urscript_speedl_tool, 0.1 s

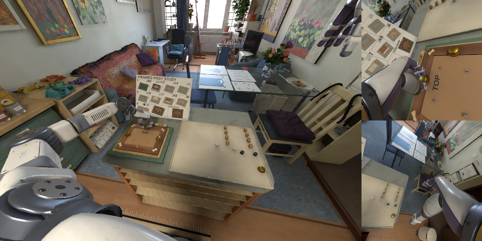R 373 56 339, 0 100 0, 42 0 91, 96, tips 15 -12 123, 21 106 124, 4 106 125, -13 107 122, -28 104 102. L -218 542 560, 0 100 0, -87 0 -50, 16, tips 15 -31 124, 24 -62 125, 6 -63 124, -10 -42 56, -22 -42 51. Base. Head 25 41. Camera 599, 0 66 75, 100 0 0

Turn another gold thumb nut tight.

speedl(in_tool([0.000, 0.000, 0.000, 0.00, 0.00, 0.00]), a=5) # right
rq_move(0) # right
set_thumb([0.000, 0.000, 0.000]) # right
set_index([0.000, 0.000, 0.000]) # right
set_middle([0.000, 0.000, 0.000]) # right
set_ring([0.000, 0.000, 0.000]) # right
set_little([0.000, 0.000, 0.000]) # right
speedl(in_tool([0.000, 0.000, 0.000, 0.02, 0.00, 1.82]), a=5) # left
rq_move(252) # left
set_thumb([0.000, 0.000, 0.000]) # left
set_index([0.000, 0.000, 0.000]) # left
set_middle([0.000, 0.000, 0.000]) # left
set_ring([0.000, 0.000, 0.000]) # left
set_little([0.000, 0.000, 0.000]) # left
set_base([0.000, 0.000, 0.00])
set_head([0.00, 0.00])
